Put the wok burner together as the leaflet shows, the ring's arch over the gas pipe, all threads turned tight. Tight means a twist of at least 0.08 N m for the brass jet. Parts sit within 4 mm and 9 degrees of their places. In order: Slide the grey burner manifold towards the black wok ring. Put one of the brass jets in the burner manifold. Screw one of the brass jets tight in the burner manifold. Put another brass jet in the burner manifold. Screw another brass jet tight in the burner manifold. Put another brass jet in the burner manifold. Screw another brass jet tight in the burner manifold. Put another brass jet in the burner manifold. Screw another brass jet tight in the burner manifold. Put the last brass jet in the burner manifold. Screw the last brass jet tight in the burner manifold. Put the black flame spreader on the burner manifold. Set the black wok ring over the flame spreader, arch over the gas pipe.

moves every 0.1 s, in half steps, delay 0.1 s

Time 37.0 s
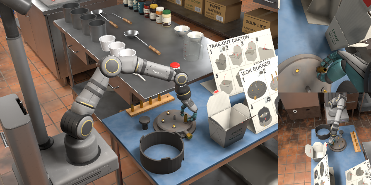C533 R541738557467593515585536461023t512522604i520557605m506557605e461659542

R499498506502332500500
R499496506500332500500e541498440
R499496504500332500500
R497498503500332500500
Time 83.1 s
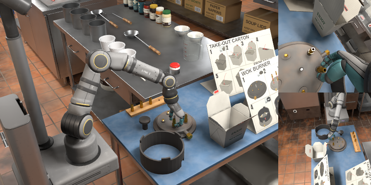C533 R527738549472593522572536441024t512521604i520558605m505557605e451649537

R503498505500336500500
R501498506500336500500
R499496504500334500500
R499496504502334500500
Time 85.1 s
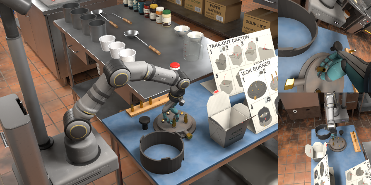C533 R527738549537593492410537522015t513526604i520553605m505553606e470653518

Rt500503500i500499499
Rt500501499i500498499
R502500500500506500500t500504499i499496499m500498500
R502500500500528500500t501508498i499494499m500496499
R502500502500558500500t501508498m500496499
R504500501500596500500t501508497i499494498m500495498
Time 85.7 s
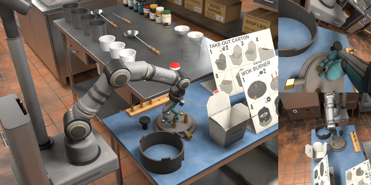C533 R527738549536593490411537524012t513528604i520552606m505554605e470653518

R507502503500628502500t501509497i499494498
R507502503500650502500t501508497
R509500502500660502500t501509497
R511500502500664500500
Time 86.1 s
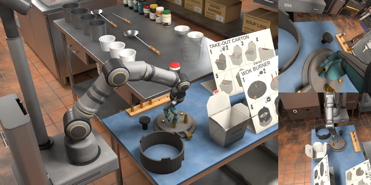C533 R527738549525593472437537568011t512528604i520551605m506554605e469652518

R510500500502664500500
R510500498502666500500
R509500496502666498500
R509500494502666498500e453480530
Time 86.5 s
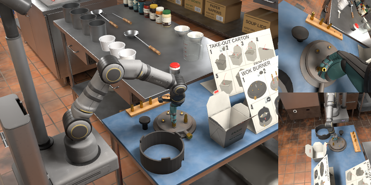C533 R527738549499593463501537593011t512528604i520551605m506554605e464649519

R509500492500664498500e453486539
R507500492502664498500e457492546
R504500491502664498500
R504500491502664498500t502509497
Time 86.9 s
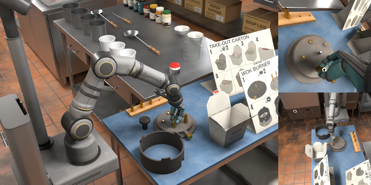C533 R527738549469593480578537551011t512528604i520551605m506553605e457646523

R502500491500666498500
R500500492500666498500t502508498i499495499
R498500492498666498500t502509498
R498500492498666498500
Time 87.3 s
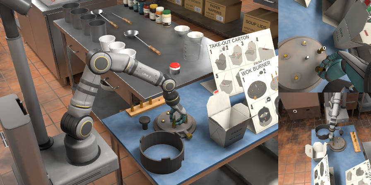C533 R527738549465593507592536484011t513528604i520550605m506553604e452647532

R497500495498664498500t502510497
R495500497498664498500
R496500499498664500500
R496500499498666500500
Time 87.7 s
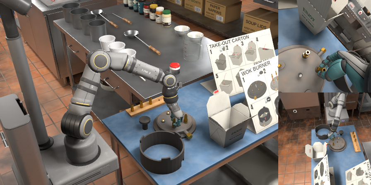C533 R527738549486594532539535415011t512528604i520549605m506552604e451652542

R496500501500662500500
R496502501500644500500e527546529
R498502502500618500500t503508498i499497499m500497499
R498502502500580502500t501502500i500499500m500499500
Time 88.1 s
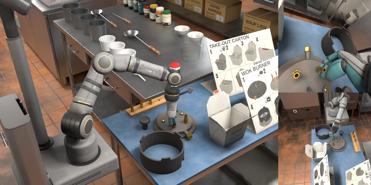C533 R527738549512594532470534411011t511528604i520550605m505553605e454659548

R500500502500546502500t500499500i500501500m500501500
R502502500502522502500t500498500i500501500
Rt500498500i500502500m500502500
Rt500497500i500502500m500503500
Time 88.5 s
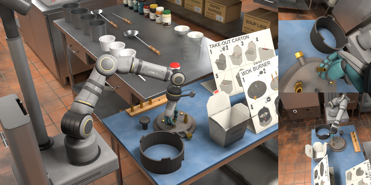C533 R527738549524594524434534432013t511527604i520551606m506554605e456663550

Rt500496500i500505500m500505500
Ri500504500m500503500
Rm500501500
R500498500500496500500t501499500i500503500m500499500
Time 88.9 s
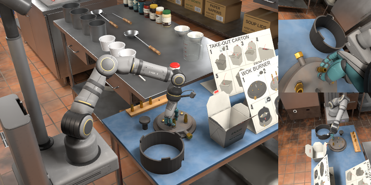C533 R527738549524594524433534434021t511523604i520555606m506558605e456663549

R502498500500472500500t501499500
R502498500500444500500
R503498497502404500500m500500501
R505498497502372500500
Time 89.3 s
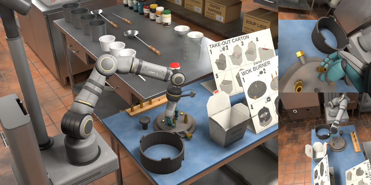C533 R527738549522594526441534427023t512522604i520557606m506557605e456662549

R505498497502350500500t501499500
R506498499500340500500
R506498501500336500500
R507498503500336500500
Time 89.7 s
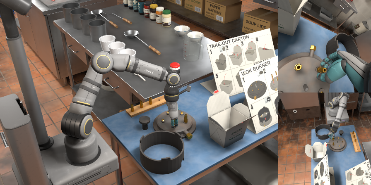C533 R527738549499594535502535407024t512521604i520558606m506557605e452656546

R507498503500336500500
R505500505500336500500
R503498505500336500500
R503498505500336500500
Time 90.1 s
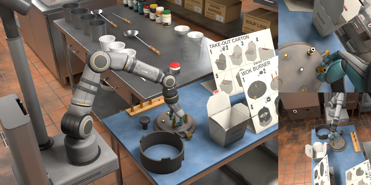C533 R527738549472593522572536441024t513521604i520558606m506557605e451649537

R501498506502336500500
R501498504502334500500
R499498504502334500500
R499496504500334500500
